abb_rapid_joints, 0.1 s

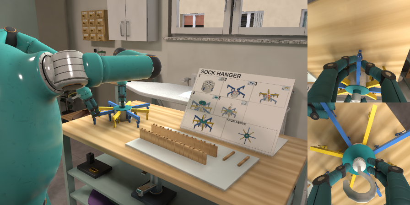R joints 77 58 -59 87 -94 94 -154, 520 -252 92, 0 1 -100, 96 29 1, 37, tips 0 -27 145, 12 27 147, -12 27 147. L joints 113 21 -101 95 -91 46 144, 414 -140 56, 19 -29 -94, 72 69 -7, 6, tips 0 12 145, 12 -11 146, -12 -11 146. Torso joints 482. Base. Camera -675 -609 453, 95 15 -28, 16 -99 0
T_ROB_R: MoveAbsJ [76.8,58.4,-58.5,86.6,-94.2,93.6,-153.6], vmax, fine, tool0;
T_ROB_R: g_MoveTo 37.2;
T_ROB_R: Set_thumb [0.0,-27.5,145.0];
T_ROB_R: Set_index [11.5,27.1,146.7];
T_ROB_R: Set_middle [-11.5,26.6,146.6];
T_ROB_L: MoveAbsJ [112.8,21.3,-101.5,94.7,-90.9,45.6,143.7], vmax, fine, tool0;
T_ROB_L: g_MoveTo 5.8;
T_ROB_L: Set_thumb [0.0,11.9,145.0];
T_ROB_L: Set_index [11.5,-10.9,146.1];
T_ROB_L: Set_middle [-11.5,-10.9,146.3];
Set_torso [482.3];
Set_base [0.0,0.0,0.0];

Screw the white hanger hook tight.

T_ROB_R: MoveAbsJ [76.7,58.4,-58.6,86.6,-94.3,93.5,-153.3], vmax, fine, tool0;
T_ROB_R: g_MoveTo 35.6;
T_ROB_R: Set_thumb [0.0,-27.2,144.9];
T_ROB_R: Set_index [11.5,25.1,146.7];
T_ROB_R: Set_middle [-11.5,25.6,146.6];
T_ROB_L: g_MoveTo 0.0;
T_ROB_L: Set_thumb [0.0,4.9,141.9];
T_ROB_L: Set_index [11.5,-5.8,144.1];
T_ROB_L: Set_middle [-11.5,-4.2,143.4];
